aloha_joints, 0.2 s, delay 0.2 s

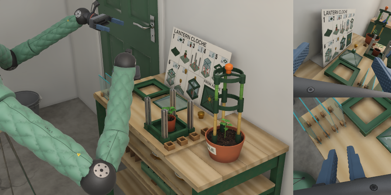R joints 50 41 -49 122 -105 71 -11, 682 -29 160, 20 66 -73, 97 -24 4, 18. L joints 15 53 1 118 -78 45 -31, 738 360 288, 62 -78 -12, -78 -63 3, 110. Torso joints 628. Base. Camera 252 -1645 970, 27 84 -47, 95 -32 -4
[0.268, 0.931, 0.014, 2.055, -1.360, 0.783, -0.549, 1.00, 0.870, 0.708, -0.854, 2.127, -1.838, 1.243, -0.193, 0.17, 0.628, 0.000, 0.000, 0.000]

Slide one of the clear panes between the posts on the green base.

[0.268, 0.931, 0.013, 2.056, -1.361, 0.783, -0.548, 1.00, 0.917, 0.591, -0.927, 2.087, -1.715, 1.306, -0.398, 0.17, 0.628, 0.000, 0.000, 0.000]
